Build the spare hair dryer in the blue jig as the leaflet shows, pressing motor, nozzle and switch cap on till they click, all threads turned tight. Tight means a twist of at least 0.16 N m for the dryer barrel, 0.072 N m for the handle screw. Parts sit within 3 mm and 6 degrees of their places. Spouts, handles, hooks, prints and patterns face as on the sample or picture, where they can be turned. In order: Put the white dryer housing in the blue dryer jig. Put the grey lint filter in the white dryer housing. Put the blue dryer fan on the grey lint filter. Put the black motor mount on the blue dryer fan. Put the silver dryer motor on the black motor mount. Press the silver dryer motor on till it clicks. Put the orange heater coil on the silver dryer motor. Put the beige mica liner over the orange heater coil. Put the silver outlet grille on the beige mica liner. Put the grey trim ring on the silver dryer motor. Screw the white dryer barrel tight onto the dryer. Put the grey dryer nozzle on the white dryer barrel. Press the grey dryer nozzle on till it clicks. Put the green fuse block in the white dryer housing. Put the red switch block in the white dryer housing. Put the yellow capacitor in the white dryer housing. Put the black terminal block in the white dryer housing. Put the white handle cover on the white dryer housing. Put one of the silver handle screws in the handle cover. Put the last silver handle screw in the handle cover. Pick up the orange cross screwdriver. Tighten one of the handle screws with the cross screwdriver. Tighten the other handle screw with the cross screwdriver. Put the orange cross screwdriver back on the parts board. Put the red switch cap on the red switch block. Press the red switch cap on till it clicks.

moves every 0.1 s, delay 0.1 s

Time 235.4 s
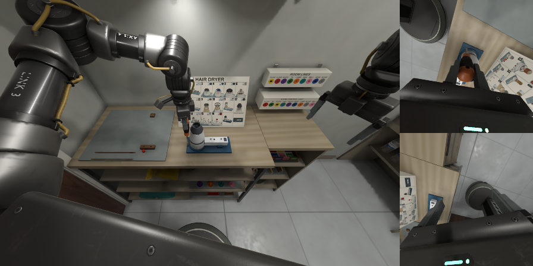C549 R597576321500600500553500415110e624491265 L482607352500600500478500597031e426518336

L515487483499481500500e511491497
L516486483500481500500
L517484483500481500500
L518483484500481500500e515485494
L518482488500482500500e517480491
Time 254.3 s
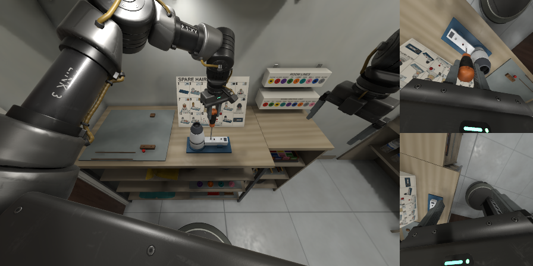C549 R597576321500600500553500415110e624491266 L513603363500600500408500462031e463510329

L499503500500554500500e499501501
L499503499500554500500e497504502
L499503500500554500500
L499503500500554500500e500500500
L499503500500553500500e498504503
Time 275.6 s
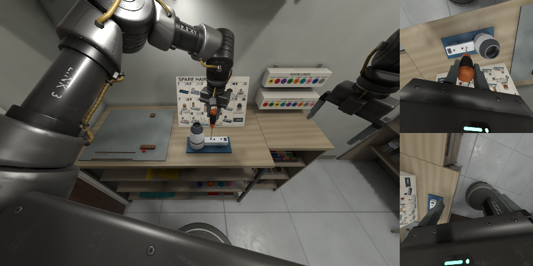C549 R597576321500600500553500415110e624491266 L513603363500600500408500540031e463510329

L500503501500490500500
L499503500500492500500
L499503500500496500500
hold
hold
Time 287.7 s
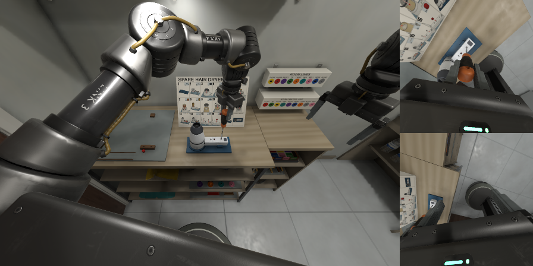C549 R597576321500600500553500415110e624491266 L527603364500600500548500412031e476522329

L500503499500546500500
L500503499500553500500
L500503499500553501500
L500503499500553501500
L500503499500554501500e501499499
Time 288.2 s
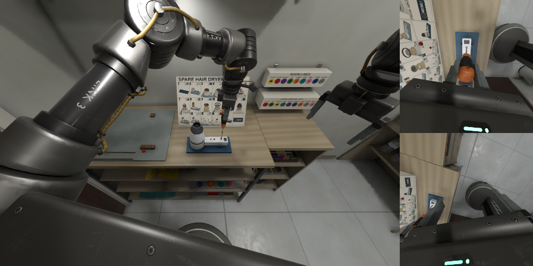C549 R597576321500600500553500415110e624491266 L527603363501600500473500404031e476516327

L499503499500554500500e501503502
L499503500500554500500e500504502
L499503500499553500500
L499503500500554501500e501501500
L499503499500553501500e500502501
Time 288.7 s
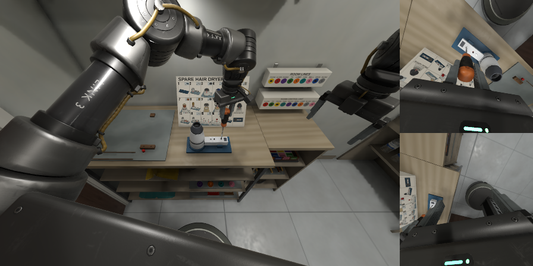C549 R597576321500600500553500415110e624491266 L527603363501600500406501467031e476515326

L499503499500554501500e500502501
L499503500500554500500
L498503500500554500500e499501501
L499503500500553501500e500504501
L499503500500554501500e501504501
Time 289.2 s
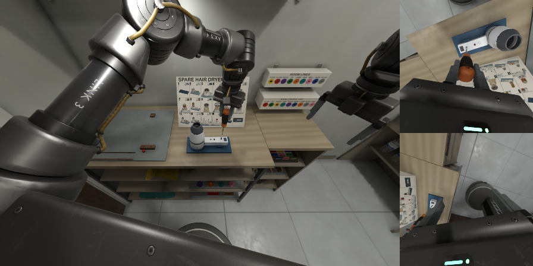C549 R597576321500600500553500415110e624491266 L527603363501600500418500558031e476515326

L499503501500554501500e501502500
L499503501500553500500
L499503501500553500500e501501500
L499503500500554500500e500503502
L499503501500554501500e499505502
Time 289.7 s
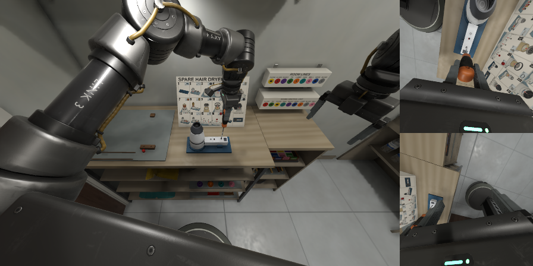C549 R597576321500600500553500415110e624491266 L526603363501600500500500600031e476514326

L499503501500554501500
L499503501500552500500e501499499
L499503500501547500500
L500503500500530500500
hold
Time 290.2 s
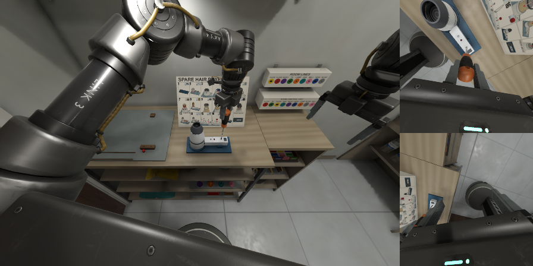C549 R597576321500600500553500415110e624491266 L526603363501600500580499560031e476514326

L500503500500502501500
L500503500
hold
L499499500
L499496500500499500500
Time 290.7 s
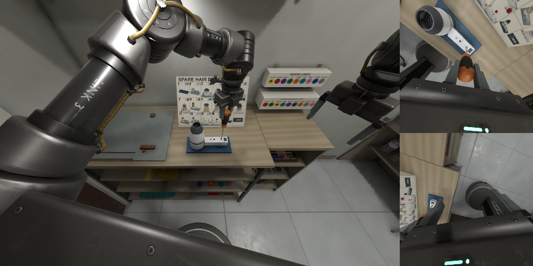C549 R597576321500600500553500415110e624491266 L526603363500600500585500552031e477513325

L500495500500491500500
L500496500500480500500
L500498499500465500500
L499499499500454500500
L500500500500449500500
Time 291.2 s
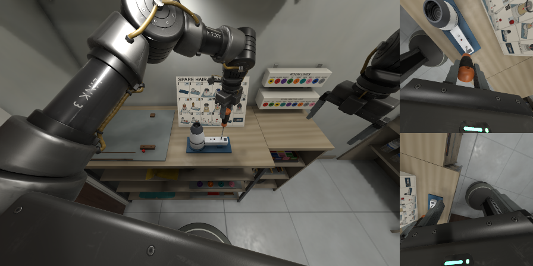C549 R597576321500600500553500415110e624491266 L526602363500600500567500574031e476514326

L500500500500448500500
L500500499500447500500
L500500499500448500500e500508503
L500500499499447500500e501502500
L500499499500447500500e501499499
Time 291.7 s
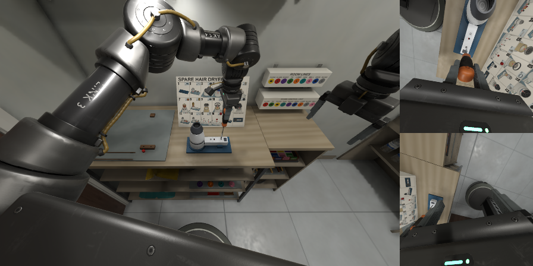C549 R597576321500600500553500415110e624491265 L526602363500600500479500598031e475519328

L500499500500447500500e501500500
L500500500500447500500e501501500
L501500500500446500500e500501500
L501500499500447500500e501499499
L501499500500447500500e501499499
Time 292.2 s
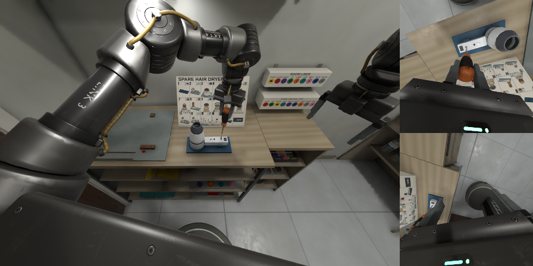C549 R597576321500600500553500415110e624491265 L526601363500600500408500539031e475519328

L500499500500448500500e501500500
L500500500500446500500e500501500
L500500500500447500500e500502500
L500500500500447500500e501501500
L500499501500447500500e501498499
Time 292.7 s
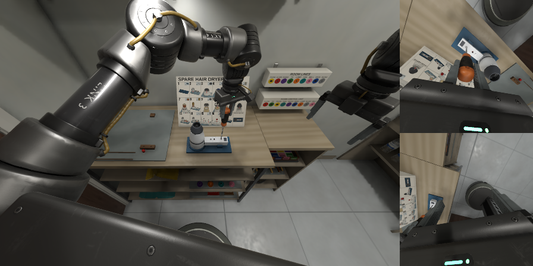C549 R597576321500600500553500415110e624491265 L527601363500600500415500447031e476520328

L500499501500447500500e501499499
L500499500500446500500e500501500
L499500500499447500500e500501500
L499500501500447500500e499500500
L499499500500452500500e499500500
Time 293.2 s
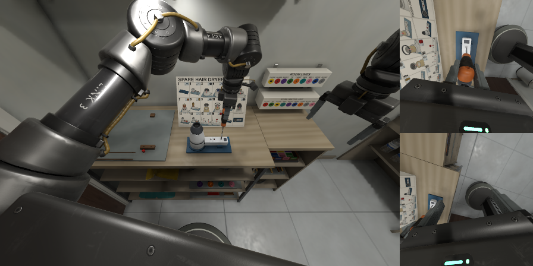C549 R597576321500600500553500415110e624491266 L527602363500600500496500400031e476520328

L499499500500458500500e499499500
L500500500500474500500
L500500500500490500500
hold
hold
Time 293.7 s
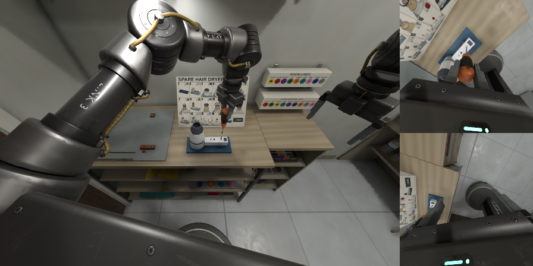C549 R597576321500600500553500415110e624491266 L527602363500600500552500414031e476520328

L500503500500500500500
L500507499500501500500
L500506499500508500500
L500503500500518500500
L500503500500534500500
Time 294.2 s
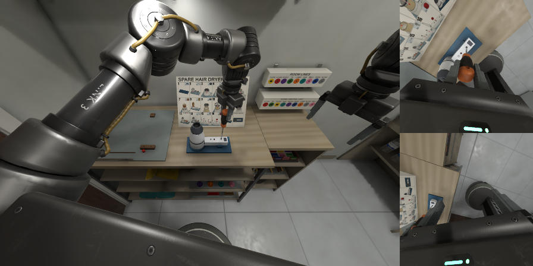C549 R597576321500600500553500415110e624491266 L527603363500600500548500412031e476521329

L500503500500546500500
L500503500500552500500e502488494
L500503499500554500500
L500503499500553500500e501494497
L500503499500554500500e501500500
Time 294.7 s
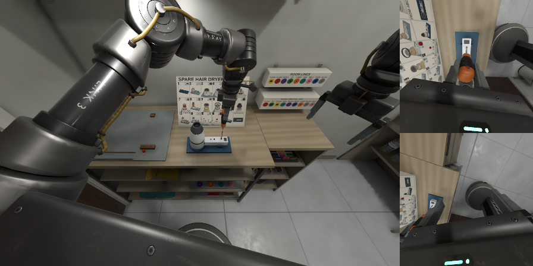C549 R597576321500600500553500415110e624491266 L527603364501600500473500404031e476516327

L500503499500554501500e501503501
L500503499500554500500e500502501
L499503499500554500500e500502501
L499503499500554500500e500501501
L499503499500553500500e501501501
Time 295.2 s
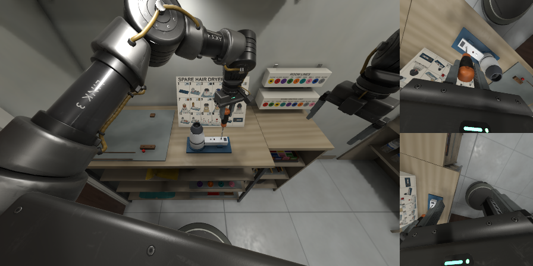C549 R597576321500600500553500415110e624491266 L527603363500600500405500467031e476515326

L499503500500554501500e501501500
L499503500500554501500e501502500
L499503500500554501500e500503501
L498503500500553500500
L498503500500553500500e501499500
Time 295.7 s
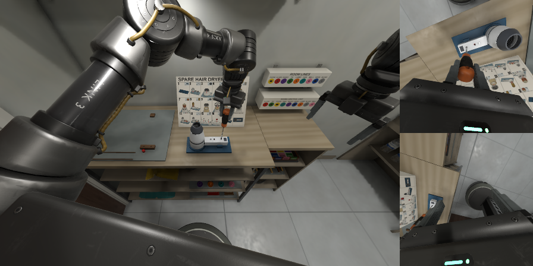C549 R597576321500600500553500415110e624491266 L527603363500600501419500559031e476515326

L499503500500554501500e501503501
L499503501500553501500e502504501
L499503501500553501500e501501500
L499503501500554500500e501501500
L499503501500554500500e501502500
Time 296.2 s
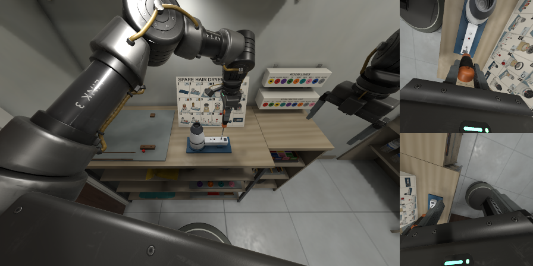C549 R597576321500600500553500415110e624491266 L526603363500600500501500600031e476515326

L499503501500554500500e500503501
L499503500500551500500
L500503500501547501500
L500503500501529501500
L500503500500511501500
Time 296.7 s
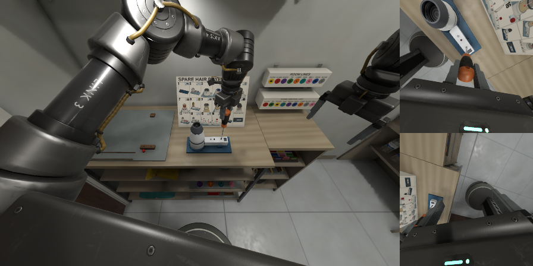C549 R597576321500600500553500415110e624491266 L526603363501600500580500560031e476513325

hold
L499503501500501500500
hold
hold
L500499500
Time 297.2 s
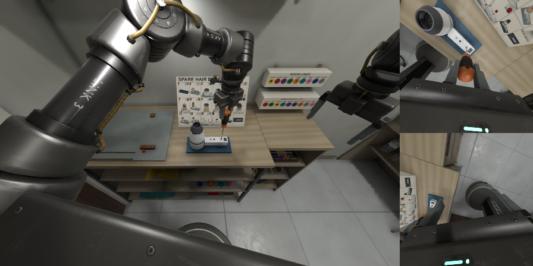C549 R597576321500600500553500415110e624491266 L526603363501600500585499552031e476513325

L500496500500498501500
L500495500500490501500
L500496499500480500500
L500498499500466500500
L499500499500454500500
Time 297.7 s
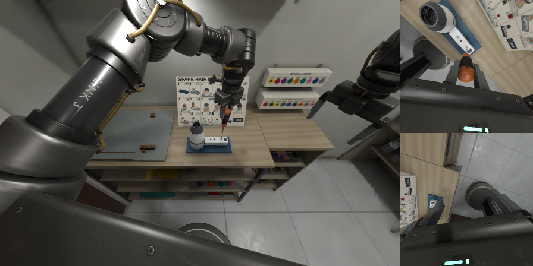C549 R597576321500600500553500415110e624491265 L526602363500600500577500564031e476513325

L500500500500448500500
L500500500500447500500
L500500499500448500500
L500500499500448500500
L500499500500447500500e501504501
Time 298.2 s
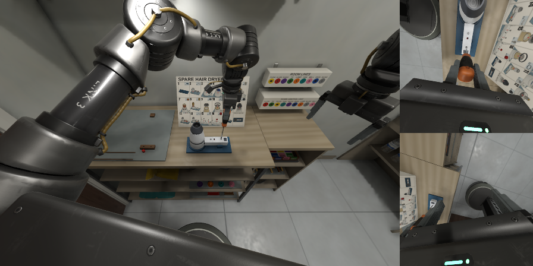C549 R597576321500600500553500415110e624491265 L526602363500600500498500600031e475518328

L500500500500447500500e502501500
L501499499500447500500e502498499
L501500499500448500500e501499499
L501499500500447500500e501499499
L500500500500447500500e501500500
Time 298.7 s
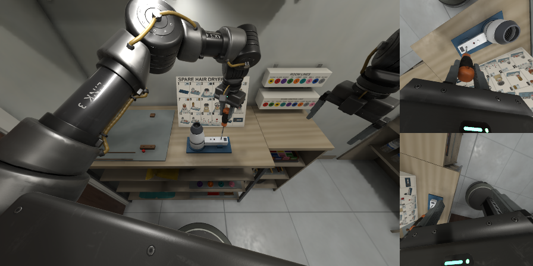C549 R597576321500600500553500415110e624491265 L527602363500600500417500556031e475519328

L500500500500447500500e500500500
L500500500500447500500e501499499
L500499500500446500500e501499499
L500499500500447500500e500501500
L500500500500447500500e500502500
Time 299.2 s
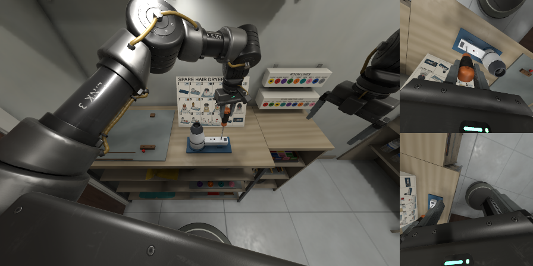C549 R597576321500600500553500415110e624491265 L527602363500600500407500464031e476519328

L499500501499448500500e500500500
L499499501500447500500e500499500
L500499500500446500500e500500500
L500500500500446500500e500501500
L500500500500448500500e500499499
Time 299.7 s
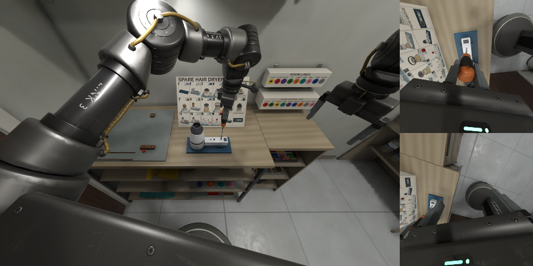C549 R597576321500600500553500415110e624491265 L527602363500600500476500403031e476520328

L499500500500451500500
L499499500500458500500e499500500
L499499500500474500500
L499499500500490500500
hold
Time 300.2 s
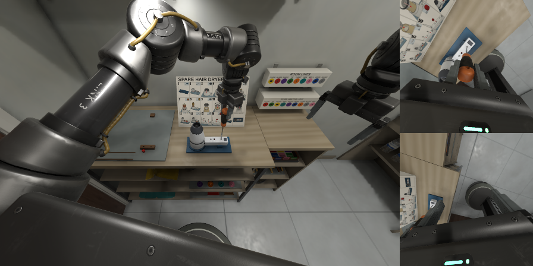C549 R597576321500600500553500415110e624491265 L527602363500600500550500414031e476520328

hold
L500504500
L500507500500501500500
L500506500500508500500
L500503500500518500500
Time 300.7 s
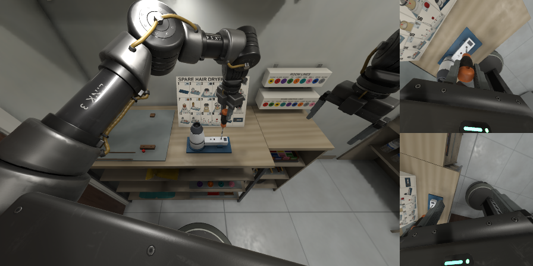C549 R597576321500600500553500415110e624491265 L527603363500600500551500414031e476521329

L501503499500533500500
L501503500500546500500e502489495
L501503499500552500500
L500503499500554500500
L500503499500554500500e501497498
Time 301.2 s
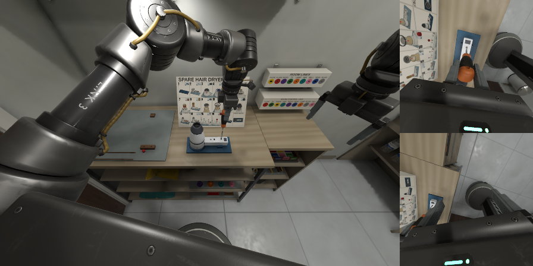C549 R597576321500600500553500415110e624491266 L527603364500600500492500400031e477517327

L500503499500554500500e500501500
L500503499500553500500e500502501
L500503499500553500500e500502501
L500503499500553500500e499503502
L499503499500554500500e501501501
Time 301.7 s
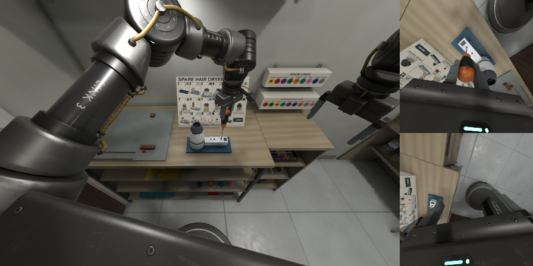C549 R597576321500600500553500415110e624491266 L527603363500600500414501449031e476515326

L499503499500555500500e499500501
L499503499500554500500e500501501
L499503500500554501500e501502500
L499503500500553501500e501501500
L499503500500554501500e500502501
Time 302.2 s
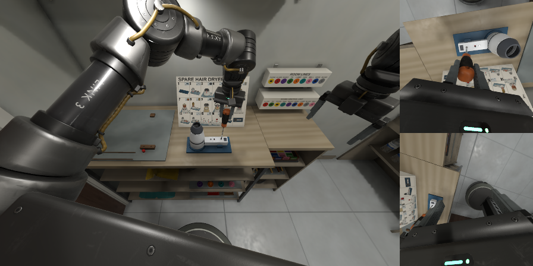C549 R597576321500600500553500415110e624491266 L527603363500600501409500542031e476515326

L499503500500554500500
L498503500500554500500e500501501
L499503500500554501500e499504501
L499503501500553501500
L499503501500553501500e501500499
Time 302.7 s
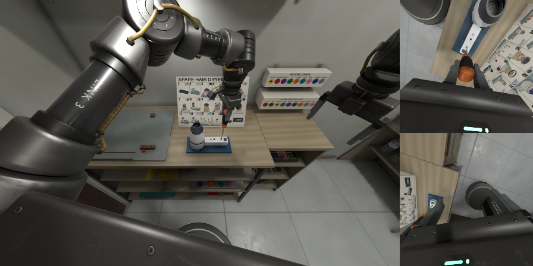C549 R597576321500600500553500415110e624491266 L527603363500600500482500598031e476515327

L499503500500554500500e500502501
L499503500500553500500e500502501
L499503501500551500500
L499503501500546500500
L500503500500530501500
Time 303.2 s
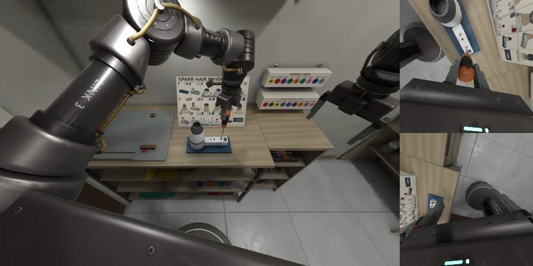C549 R597576321500600500553500415110e624491266 L526603363501600500569500573031e476514326

L500503500501512501500
hold
hold
L499499500
L499496500500499500500
